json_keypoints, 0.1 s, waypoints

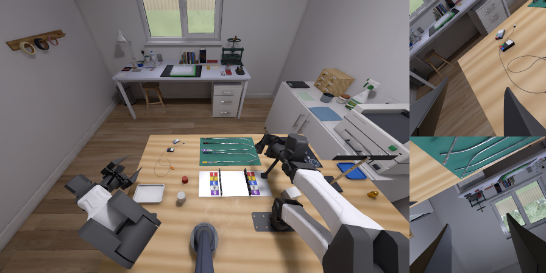R 355 -296 986, 92 9 -38, 1 96 27, 75. L 270 321 986, 92 -24 -32, -40 -63 -67, 75. Camera -79 -1 1517, 70 -1 -72, -1 -100 0
{"right": {"points": [244.7, -307.0, 1031.4, 354.4, -341.8, 973.1, 355.8, -250.2, 998.4]}, "left": {"points": [160.4, 349.9, 1024.5, 251.4, 291.5, 954.0, 289.3, 351.5, 1017.2]}}

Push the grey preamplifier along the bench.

{"right": {"points": [244.7, -307.0, 1031.4, 354.7, -326.9, 977.2, 355.6, -265.1, 994.3]}, "left": {"points": [160.4, 349.9, 1024.5, 253.6, 294.9, 957.7, 287.1, 348.0, 1013.6]}}
